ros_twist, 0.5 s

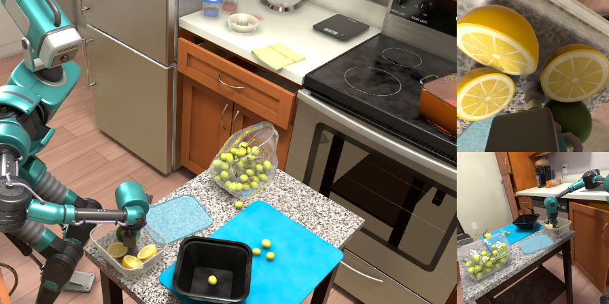R 415 -315 771, 0 0 -100, -100 -9 0, 0. Camera 697 -1186 1817, -6 79 -61, 99 13 8

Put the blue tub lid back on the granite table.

twist: {linear: {x: 0.000, y: 0.000, z: -0.013}, angular: {x: 0.00, y: 0.00, z: 0.00}}
gripper: {position: 0.000}
